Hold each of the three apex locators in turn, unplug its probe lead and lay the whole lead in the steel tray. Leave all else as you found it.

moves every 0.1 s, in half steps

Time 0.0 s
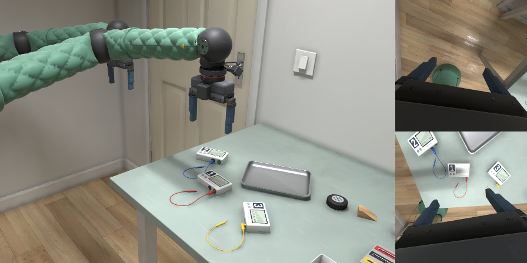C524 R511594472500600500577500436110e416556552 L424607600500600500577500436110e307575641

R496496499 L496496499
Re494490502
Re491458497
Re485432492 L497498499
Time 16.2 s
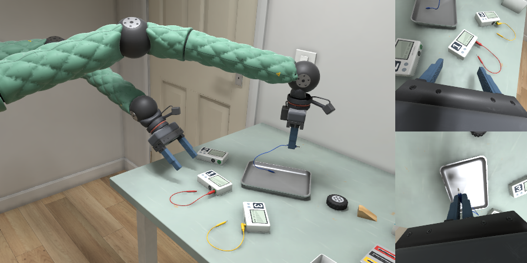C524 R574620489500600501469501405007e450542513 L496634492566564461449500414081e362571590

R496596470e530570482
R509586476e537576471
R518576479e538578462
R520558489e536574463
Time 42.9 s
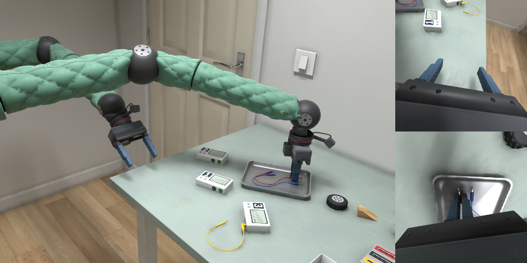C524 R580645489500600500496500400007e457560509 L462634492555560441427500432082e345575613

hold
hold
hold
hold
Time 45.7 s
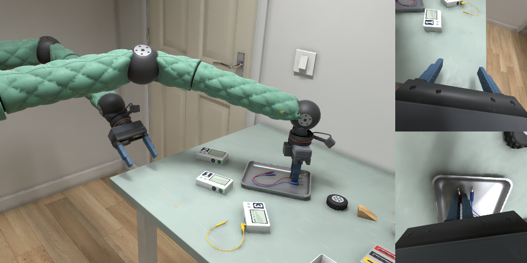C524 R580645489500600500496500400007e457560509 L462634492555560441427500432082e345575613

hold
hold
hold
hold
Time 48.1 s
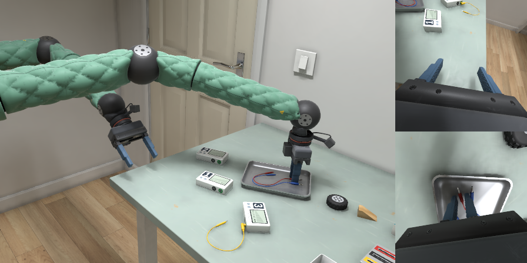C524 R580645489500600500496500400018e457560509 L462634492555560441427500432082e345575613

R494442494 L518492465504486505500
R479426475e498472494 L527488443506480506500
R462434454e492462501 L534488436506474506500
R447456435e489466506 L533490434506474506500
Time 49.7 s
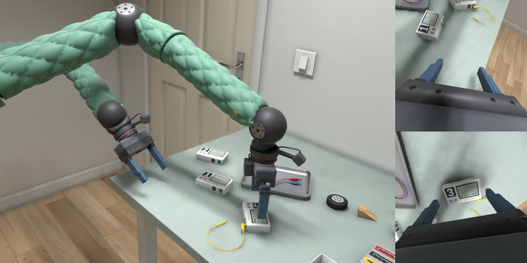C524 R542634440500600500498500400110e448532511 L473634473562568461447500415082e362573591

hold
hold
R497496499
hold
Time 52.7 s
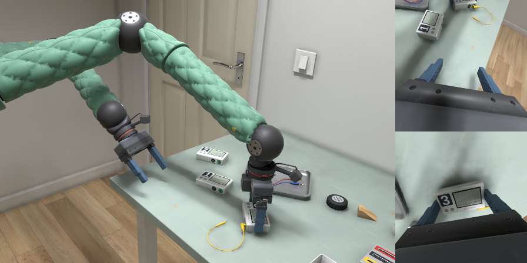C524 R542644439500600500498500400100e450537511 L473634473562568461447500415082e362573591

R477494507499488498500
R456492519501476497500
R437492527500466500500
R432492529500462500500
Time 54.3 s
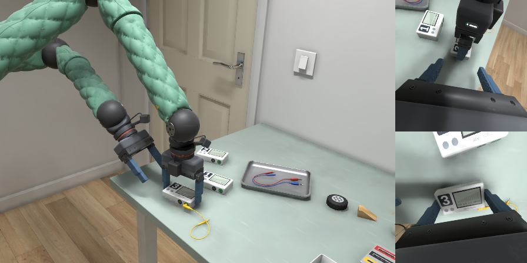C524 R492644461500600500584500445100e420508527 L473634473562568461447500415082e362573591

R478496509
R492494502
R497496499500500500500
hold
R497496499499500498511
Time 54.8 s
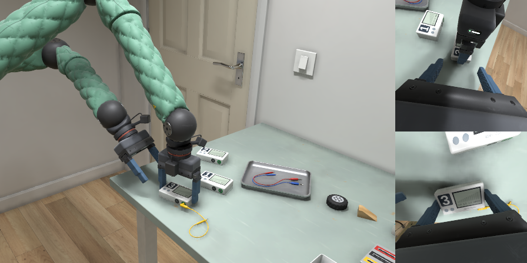C524 R490644462500600501585501447100e419507527 L473634473562568461447500415082e362573591

hold
hold
R498496501
R498492501
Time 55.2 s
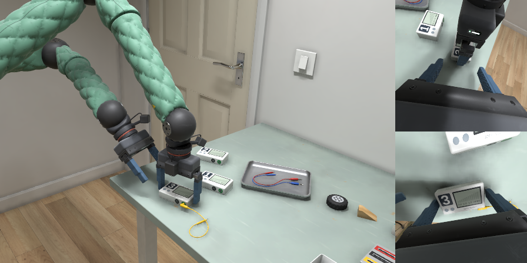C524 R490644462500600500585500447110e418507527 L473634473562568461447500415082e362573591

R497474499
R496454495
R499454479500506500500
R503464459500512500500 L499498498
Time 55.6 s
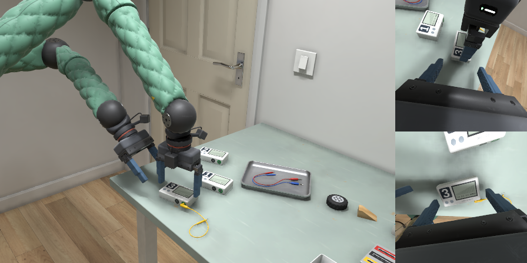C524 R491637459500600500584500445110e416504527 L473634473562568461447500415082e362573591

R507482443500518500500 L517506488503500501500
R507494437500518500460e544516473 L536516476503500503500
R505500444500516500460e541516476 L548522465503500503500
R504498454499514498460e532516483 L553526464503500503500
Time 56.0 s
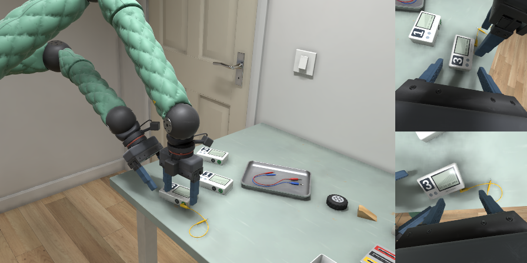C524 R492636447500600501576500435071e422504521 L482638468561570462447500415082e366574584

R501496477497508499460e520518496 L541524472
R497494490498504501472e515518501 L528522482
R496494499500500500500e512518504 L514514491
Re511518503 L506504494
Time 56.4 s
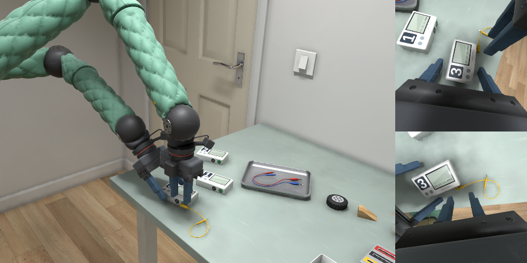C524 R492636446500600500575500434036e423504520 L488643464560570463447500415082e370577576

hold
hold
L496496501500500500464
hold
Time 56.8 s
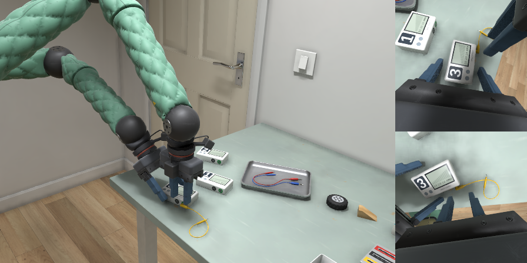C524 R492636445500600500575500434036e423505520 L488643464560571463447500415072e371577575

R497496499
R497496499 L497496499
hold
hold
hold
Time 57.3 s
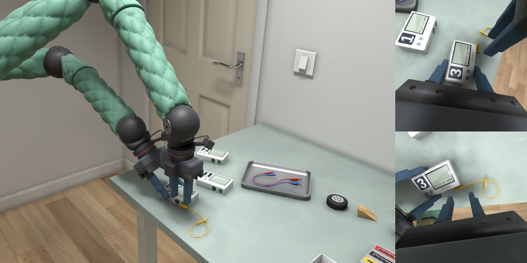C524 R493636445500600500575500434036e423505520 L488643464560571463447500415059e371577575

R498514501
R498532501
R499538503
R502530506500500500500
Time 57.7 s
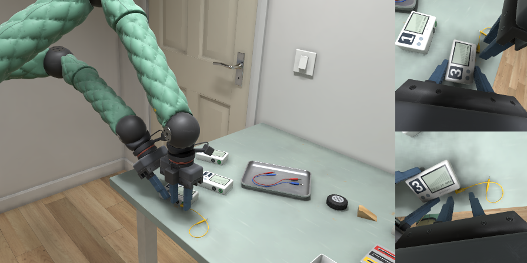C524 R493642446500600500575500434036e426508520 L488643464560571463447500415059e371577575

R502516506
R499508504e515520501
Re513516500
hold
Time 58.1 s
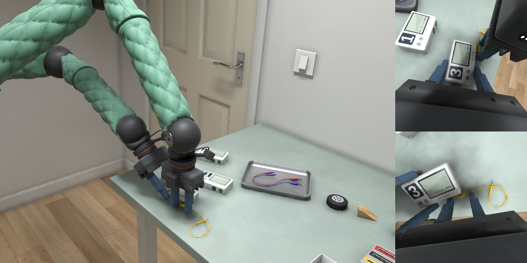C524 R493645447500600500575500434036e427509520 L488643464560571463447500415059e371577575

hold
R498496501500500500473
hold
hold
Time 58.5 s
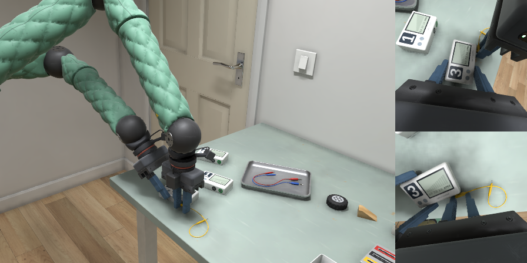C524 R493645447500600500575500434022e427509520 L488643464560571463447500415059e371577575

L495498497500500500500
hold
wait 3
R494498496500502500500
R491498492500504500500
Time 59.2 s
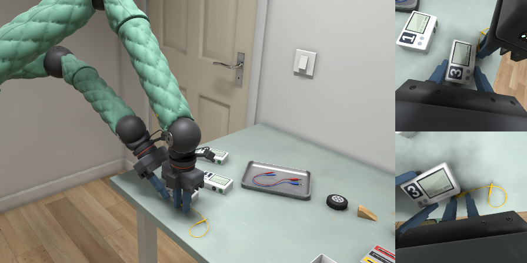C524 R493645446500600500575500433021e427509520 L488643464561571463448500415059e371577575

R487498487500506500500
R487496485
R485496480498504501500
R484496478
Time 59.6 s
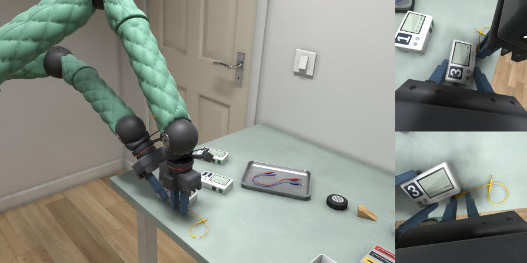C524 R492645445500600500573500431021e428509519 L487643462559571461445500417060e371577575

R483498474
R482498472
Re516512492
L499496503
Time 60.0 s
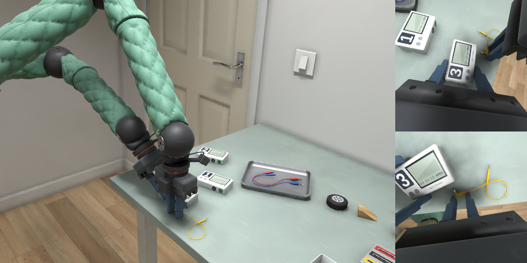C524 R489645440500600500572500431021e429508517 L488643464560571463447500415059e371577575

R497494499
hold
R497490499 L498496501500500500523
R497466499502498499500
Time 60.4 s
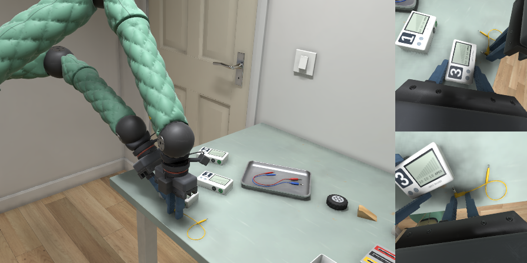C524 R489645440500600499572500431021e429508517 L488643464560570463447500415059e371577575

R498436501502496499500
R498406501500496500500 L496496499
R496392499500496500500e459472516
R496384501500494500500e457466510
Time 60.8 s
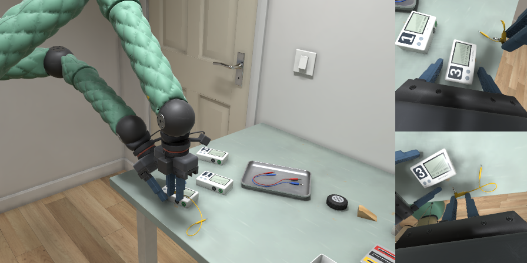C524 R489628440500600500574500433021e420500519 L488643464560571463447500415082e371577575

R497384499500494500500e458468507
R499382498500494500500e458470507
R500384500500494500500e462474506 L497494499
R506382504500494500500e466476505 L496474499
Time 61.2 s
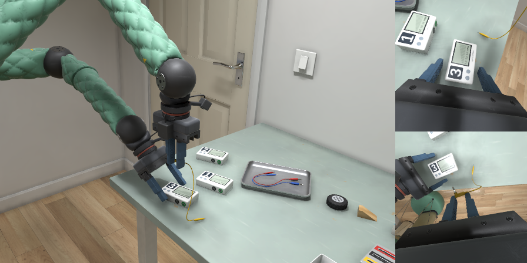C524 R489604440500600500577500436021e409491520 L488643464560571463447500415082e371577575

R516386511500492500500e474482504 L492452502
R540406527501492502500e492498502 L482434514
R565430544500492500500e513512502 L469430527
R584458557500492500500e535528503 L456436544
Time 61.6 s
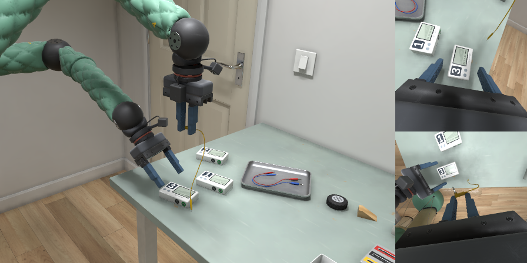C524 R498585446500600500580500440021e404487520 L485631467560570463447500415082e368570580

R591480561500492500500e547536503 L444452554
R593496560500492500500e556544498 L442464555
R595498559501492497500e558546496 L447470549
R593498560501492497500e561546493 L456478538
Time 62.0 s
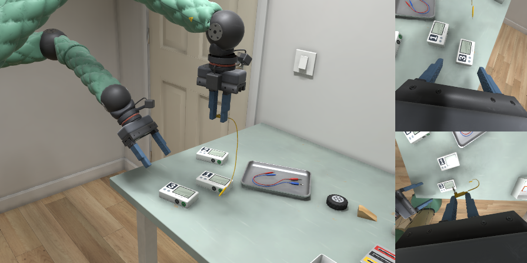C524 R517583458499600499583500445021e412493520 L474624478560570463447500415082e360564593

R594498562501492497500e563550492 L466482526
R593498560501492497500e566552489 L481490513
R593498560501492497500e568554484
R590498557502494499500e568556482
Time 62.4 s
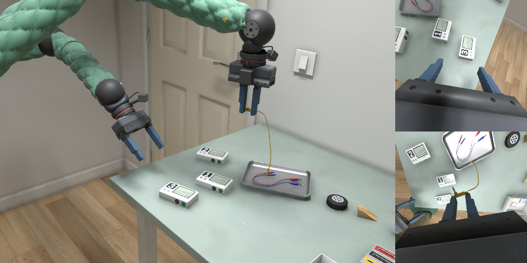C524 R538583471499600499587500450021e422501518 L470621482560570463447500415082e357562597

R578498552502494499500e563556481
R559496539e553548483
R538496527501496497500e542538486
R519496513
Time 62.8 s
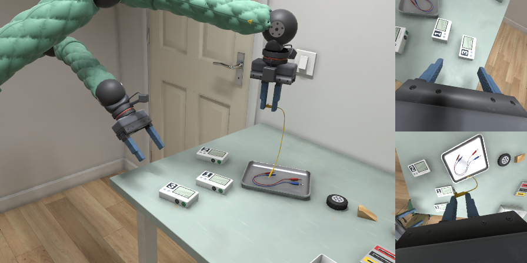C524 R552583480499600500588501453021e430507515 L470622482560571463447500415082e357562597

hold
R497496499
hold
hold
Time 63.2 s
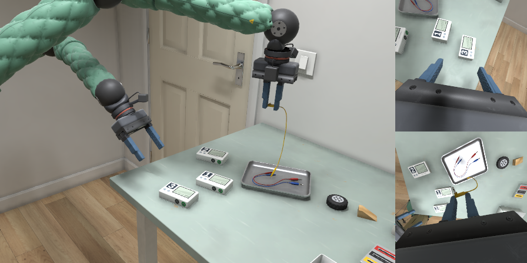C524 R552583480500600500588500453021e431507515 L470622481560571463447500415082e357562597

hold
hold
hold
hold
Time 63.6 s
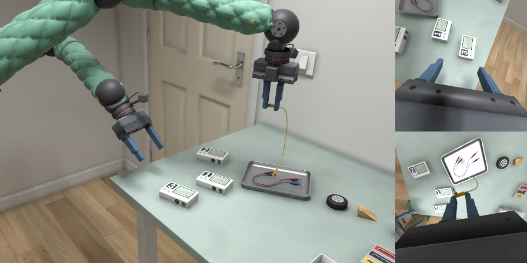C524 R553583480500600500588500453021e431508515 L470622481560571463447500415082e357562597

hold
hold
hold
hold
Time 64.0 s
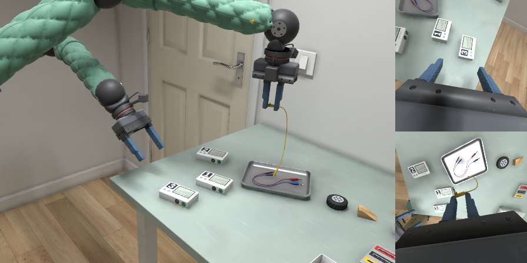C524 R553583480500600500588500453021e431508515 L470622481560571463447500415082e357562597

hold
hold
hold
hold
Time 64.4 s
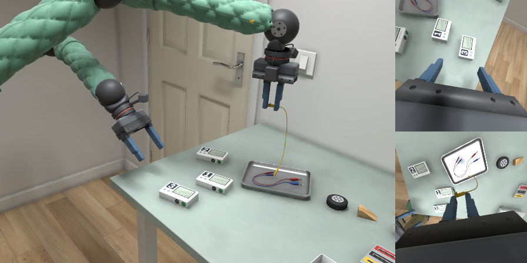C524 R553583480500600500588500453021e431508515 L470622481560571463447500415082e357562597

hold
hold
hold
hold
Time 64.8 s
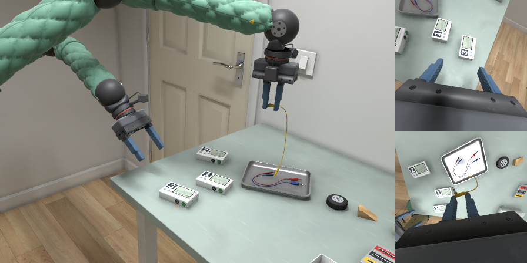C524 R553583480500600500588500453021e431508515 L470622481560571463447500415082e357562597

hold
R497522499
R498550501
R499578503500502500500e530552507
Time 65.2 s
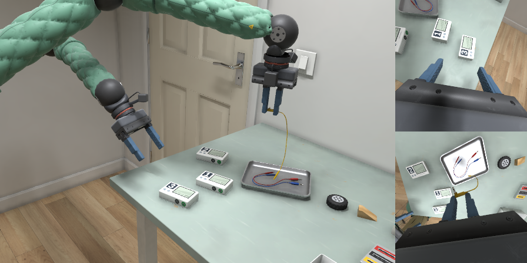C524 R552588480500600500588500453021e432510516 L470621481560571463447500415082e357562597

R500588506e530556509
R502596512e532566513
R502596520e532570515
R504594526e532572513
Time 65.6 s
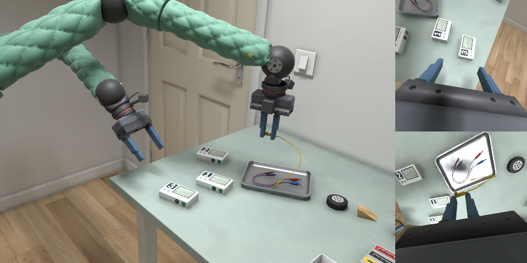C524 R554608483500600500588500453021e435519519 L470622481560571463447500415082e357562597

R504592530499500498500e531570511
R503594528e529574512
R501594527e529576512
R495590523e527574510
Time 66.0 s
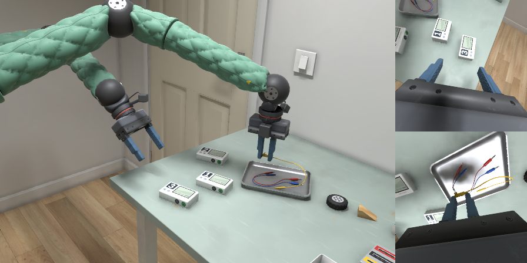C524 R555629489500600500588500453021e439530522 L470622482560571463447500415082e357562597

R490578516e523564507
R488562508e518554505 L496496499
R487544504
R490522501
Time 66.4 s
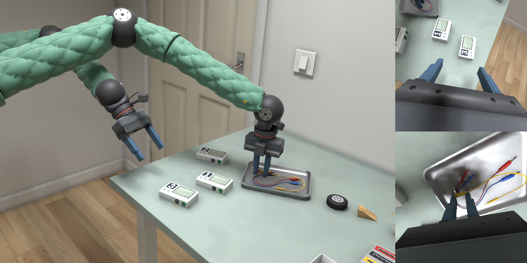C524 R554643491500600500588500453021e440537524 L470622482560571463447500415082e357562597

R494508500
hold
hold
hold
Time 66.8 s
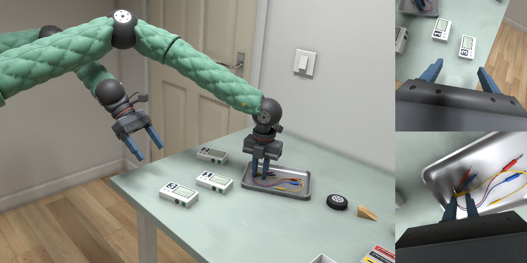C524 R553645491500600500588500453021e440538524 L470622482560571463447500415082e357562597

hold
R498496501
hold
hold
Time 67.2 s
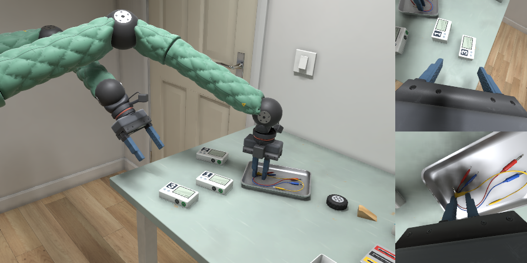C524 R553645491500600500588500453021e440538524 L470622482560571463447500415082e357562597

hold
hold
hold
hold
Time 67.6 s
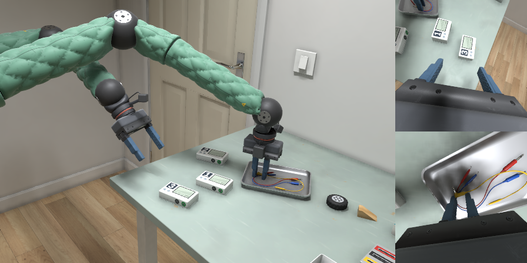C524 R553645491500600500588500453021e440538524 L470622482560571463447500415082e357562597

hold
hold
hold
hold
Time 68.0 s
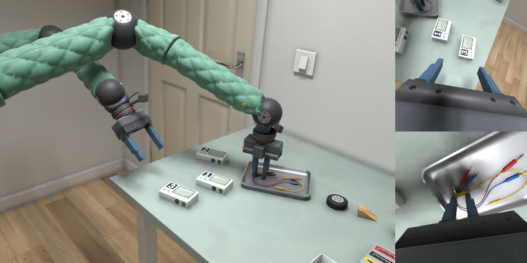C524 R553645491500600500588500453021e440538524 L470622482560571463447500415082e357562597

hold
hold
hold
R497496499500500500511
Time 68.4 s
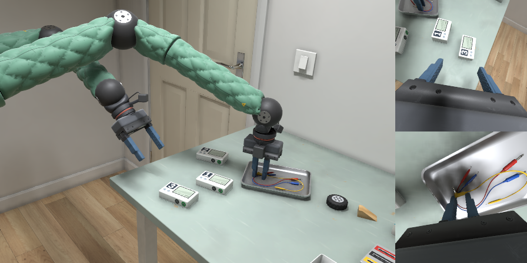C524 R553645491500600500588500453021e440538524 L470622482560571463447500415082e357562597

hold
hold
hold
hold
